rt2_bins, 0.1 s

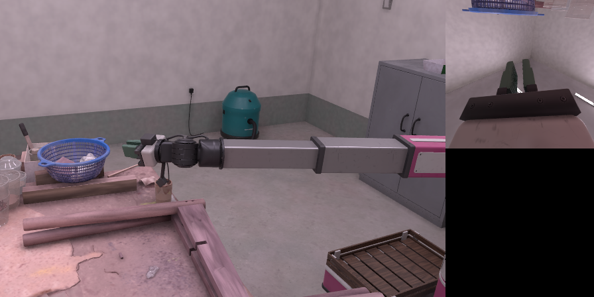R 393 1119 204, 74 66 -12, -67 70 -23, 14. Camera -810 1428 707, 83 -42 -37, -44 -90 5

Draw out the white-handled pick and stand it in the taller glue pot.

0 129 129 126 140 149 118 217
